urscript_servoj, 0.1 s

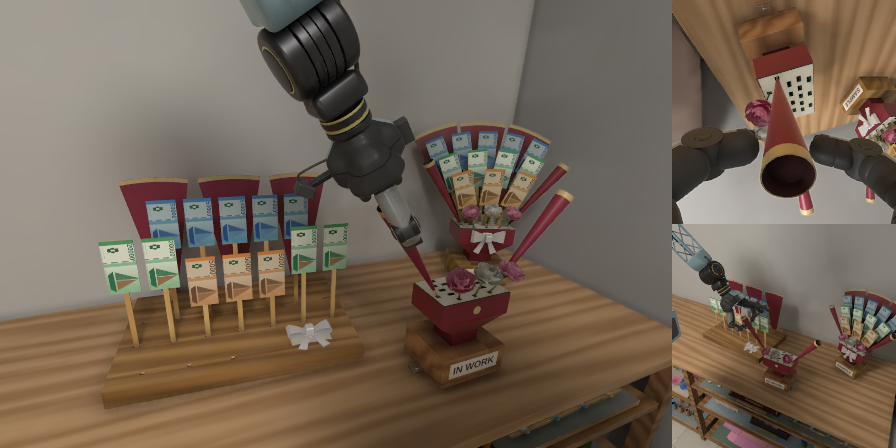R joints -44 64 -45 122 22 13 17, 588 -109 311, 5 -58 -82, 92 -30 26, 35, tips 0 -30 158, 30 113 166, 0 29 159, -30 113 166. Torso joints 822. Base. Camera 188 232 490, 82 -47 -33, -49 -87 3
servoj([-0.7676, 1.1171, -0.7786, 2.1270, 0.3925, 0.2221, 0.3039])
rq_move(196)
set_thumb([0.000, -0.030, 0.158])
set_index([0.030, 0.113, 0.166])
set_middle([0.000, 0.029, 0.159])
set_ring([-0.030, 0.113, 0.166])
set_torso([0.822])
set_base([0.000, 0.000, 0.0000])

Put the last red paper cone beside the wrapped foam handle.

servoj([-0.8008, 1.0961, -0.8006, 2.1360, 0.3873, 0.2501, 0.3106])
rq_move(195)
set_index([0.030, 0.124, 0.157])
set_middle([0.000, 0.029, 0.160])
set_ring([-0.030, 0.123, 0.158])
set_base([0.000, 0.000, -0.0001])
